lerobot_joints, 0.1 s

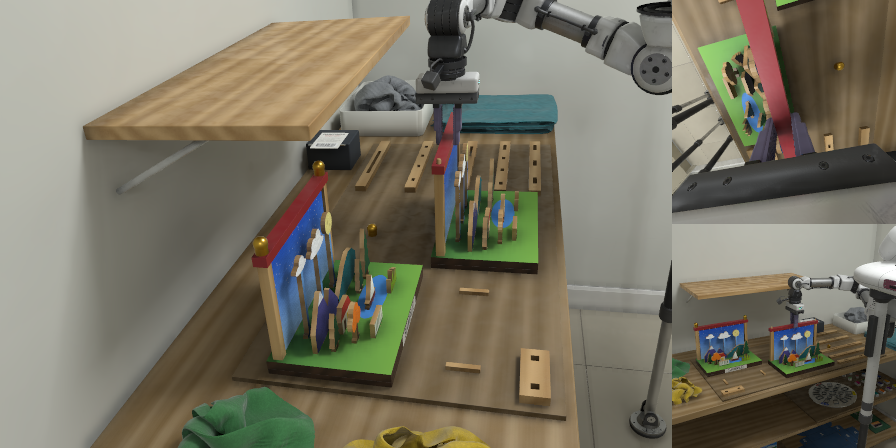R joints 28 108 -81 109 -70 92 -9, 637 226 212, 1 1 -100, 100 3 1, 21. Torso joints 630. Base. Camera 466 1376 635, 30 -84 -45, -95 -29 -9
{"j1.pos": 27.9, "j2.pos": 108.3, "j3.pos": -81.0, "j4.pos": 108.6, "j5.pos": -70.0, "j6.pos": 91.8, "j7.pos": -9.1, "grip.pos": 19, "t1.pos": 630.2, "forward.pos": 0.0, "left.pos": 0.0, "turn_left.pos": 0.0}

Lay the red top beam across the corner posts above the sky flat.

{"j1.pos": 28.1, "j2.pos": 108.1, "j3.pos": -80.9, "j4.pos": 108.5, "j5.pos": -69.9, "j6.pos": 91.7, "j7.pos": -9.3, "grip.pos": 33, "t1.pos": 630.2, "forward.pos": 0.0, "left.pos": 0.0, "turn_left.pos": 0.0}
